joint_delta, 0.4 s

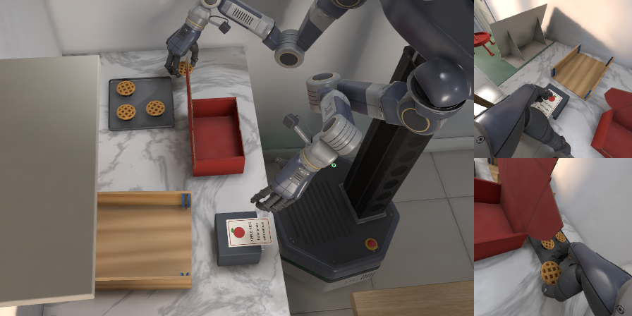R joints 30 27 -3 91 32 -93 -41, 508 -317 95, -1 6 -100, 92 39 1, 47, tips 15 17 125, 24 79 126, 6 79 125, -10 42 59, -21 41 53. L joints -57 56 75 130 -39 -101 6, 429 192 216, 20 -50 -84, -70 -68 23, 96, tips 15 12 123, 21 -106 124, 4 -106 125, -13 -107 122, -28 -104 102. Torso joints 557. Base. Camera 758 767 1321, -21 -50 -84, -95 30 6

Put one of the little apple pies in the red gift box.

R504392507698478430576484t499506499i500496500m500496500r500500500l501500501 L500500500499500501501500
